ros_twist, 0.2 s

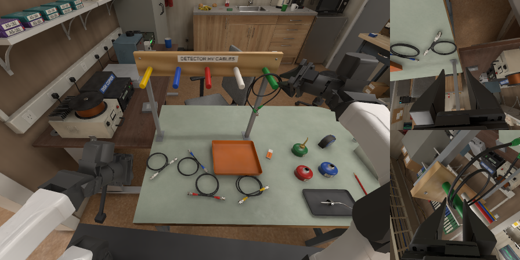R 587 -247 1214, 69 72 -8, -58 49 -65, 30. L 303 283 960, 68 1 -73, 0 100 2, 37. Head 5 46. Camera 34 7 1508, 69 6 -72, 9 -100 0

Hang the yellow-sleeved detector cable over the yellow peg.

right_twist: {linear: {x: -0.007, y: -0.011, z: -0.015}, angular: {x: 0.01, y: 0.08, z: -0.01}}
right_gripper: {position: 0.030}
left_twist: {linear: {x: 0.004, y: -0.141, z: -0.043}, angular: {x: 0.06, y: 0.10, z: -0.20}}
left_gripper: {position: 0.037}
head: {pan: 0.00, tilt: 0.00}
